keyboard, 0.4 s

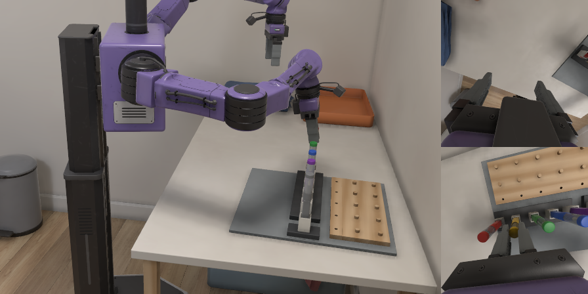R 289 536 1400, 22 98 -4, -20 1 -98, 20. L 195 403 1795, 0 100 0, 11 0 -99, 94. Base. Camera 1506, 1 38 92, 100 -4 0

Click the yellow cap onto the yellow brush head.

R> r13 w1 l1 z15
